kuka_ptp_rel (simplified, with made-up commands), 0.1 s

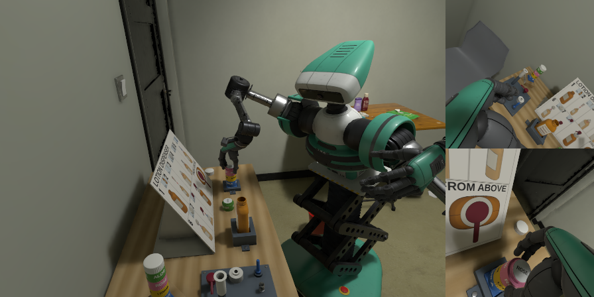R joints 141 40 -119 119 93 -106 150, 465 -201 93, 1 0 -100, 16 -99 0, 46, tips 15 16 124, 24 77 125, 6 77 125, -10 43 56, -22 41 51. L joints 8 54 65 130 102 -87 81, 397 339 305, 35 -87 -35, -88 -43 22, 96, tips 15 12 123, 21 -106 124, 4 -106 125, -13 -107 122, -28 -104 102. Torso joints 136. Base. Camera 950 651 623, -43 -80 -41, -86 50 -6

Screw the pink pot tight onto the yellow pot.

R: PTP_REL {A1 1.41, A2 1.97, A3 -0.87, A4 3.32, A5 -3.52, A6 2.74, A7 -6.03}
R: GRIP(52.4)
R: SET_ring({ring_x 0.0, ring_y 2.7, ring_z 1.5})
R: SET_little({little_x -1.1, little_y 0.8, little_z -0.8})
